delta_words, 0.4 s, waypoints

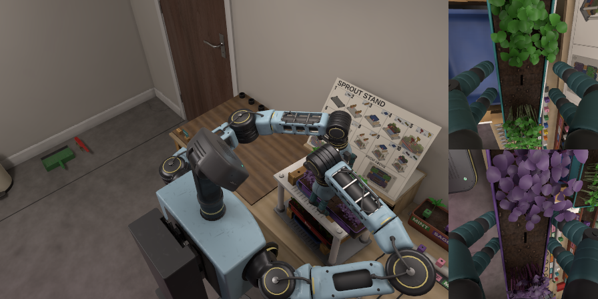R 235 872 637, 22 97 14, 82 -26 52, 54, tips 18 -35 131, 19 35 131, -19 35 131, -19 -35 131. L 301 933 814, 12 99 7, 84 -14 53, 66, tips 19 41 131, 19 -41 131, -19 -41 131, -19 41 131. Base. Camera 1254, -7 70 71, 100 10 0

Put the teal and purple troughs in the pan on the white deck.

R up 1 away 4 close 15t500515497i500476495m500476495r500523495 L left 22 up 66 away 22 tipaway 0 close 1t500500500i500499500m500500500r500501500 B500500500
